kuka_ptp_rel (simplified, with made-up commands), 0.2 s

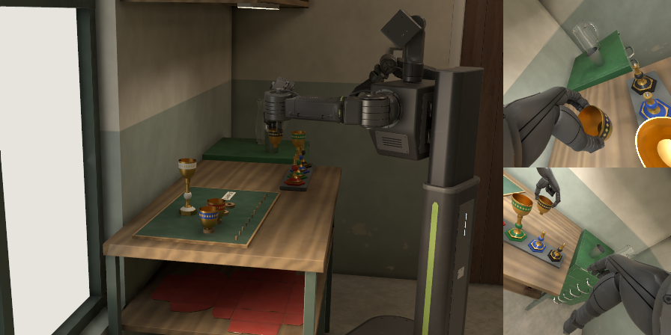R joints 143 88 -123 123 -91 70 -159, 441 -340 1029, 0 0 -100, 97 26 0, 81, tips 13 -10 103, 18 89 104, 3 90 105, -11 90 102, -24 88 86. L joints 89 21 -84 82 68 -64 35, 615 -3 950, 0 0 -100, -87 49 1, 48, tips 13 -9 105, 20 -68 105, 6 -69 105, -9 -35 50, -18 -34 46. Torso joints 647. Base. Camera -925 1950 1394, 63 -74 -23, -76 -65 1

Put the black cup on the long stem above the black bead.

L: PTP_REL {A1 0.25, A2 -8.46, A3 0.91, A4 -8.77, A5 0.90, A6 0.25, A7 -3.32}
L: GRIP(32.6)
L: SET_little({little_x 0.7, little_y -1.0, little_z -0.9})
